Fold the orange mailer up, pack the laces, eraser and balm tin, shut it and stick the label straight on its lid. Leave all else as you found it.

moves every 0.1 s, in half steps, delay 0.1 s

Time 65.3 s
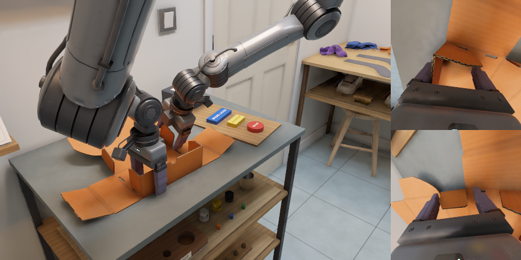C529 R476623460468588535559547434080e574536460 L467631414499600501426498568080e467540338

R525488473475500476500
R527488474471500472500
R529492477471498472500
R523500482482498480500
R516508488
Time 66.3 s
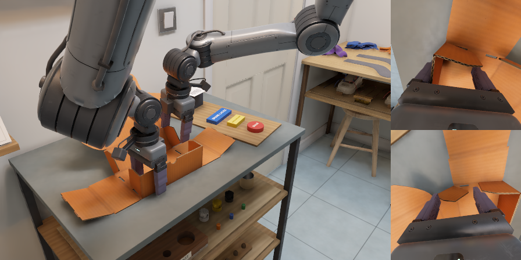C529 R482616455490599510567514427079e569543445 L467631414499600501426498568080e467540338

R530498470482500480500
R530504470e480508454
R531510472e509512463
R533514475500498500500e533514477
R527518478504500503500e549512492
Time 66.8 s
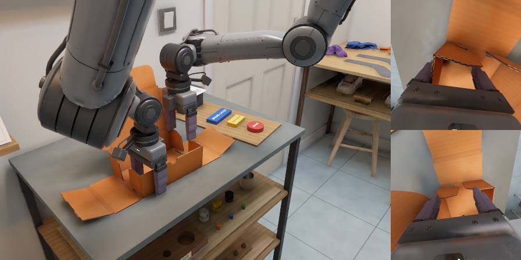C529 R487614448502600498567497426078e562545432 L467631414499600501426498568080e467540338

R517522481503500501500e534506501
R511526481e513500509
R511528481e507500510
hold
L510524489
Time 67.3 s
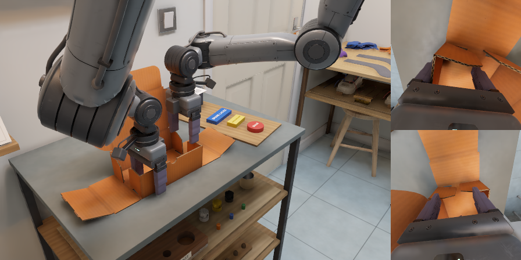C529 R488615446499600501567501426076e568546431 L467631414499600501426498568079e467539338

hold
L510518489
L510488489
L511452490
L506418495
